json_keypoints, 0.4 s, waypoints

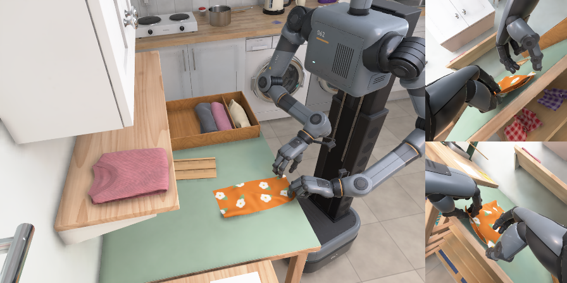R 361 96 863, 25 2 -97, 97 2 25, 47, tips 17 15 124, 26 78 125, 6 79 125, -13 40 66. L 396 186 845, 51 -38 -77, -64 43 -64, 0, tips 17 -41 122, 24 -57 124, 6 -56 123, -14 -43 56. Base. Camera 956 689 1699, -34 -69 -64, -88 47 -5
{"right": {"points": [330.4, 93.7, 979.5, 328.3, 95.1, 855.0, 392.8, 96.1, 871.7], "thumb": [16.7, 15.4, 123.8], "index": [26.4, 78.2, 124.6], "middle": [5.6, 78.9, 124.9], "ring": [-13.1, 40.5, 66.4]}, "left": {"points": [334.2, 231.7, 937.2, 389.2, 190.7, 838.2, 402.1, 182.1, 850.9], "thumb": [17.3, -40.8, 121.7], "index": [24.4, -57.0, 123.8], "middle": [5.6, -55.9, 123.4], "ring": [-13.5, -42.6, 56.2]}, "base": [0.0, 0.0, 0.000]}

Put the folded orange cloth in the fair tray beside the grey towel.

{"right": {"points": [329.3, 94.9, 968.6, 328.7, 96.5, 844.0, 392.9, 97.6, 861.5], "thumb": [17.3, 15.4, 123.8], "index": [26.3, 77.8, 124.7], "middle": [5.6, 78.3, 124.9], "ring": [-13.3, 39.7, 66.4]}, "left": {"points": [334.2, 231.7, 937.2, 389.3, 190.7, 838.2, 402.1, 182.1, 850.9], "thumb": [18.3, -50.5, 117.9], "index": [24.4, -51.0, 121.7], "middle": [5.6, -52.1, 121.8], "ring": [-13.4, -42.6, 56.1]}}
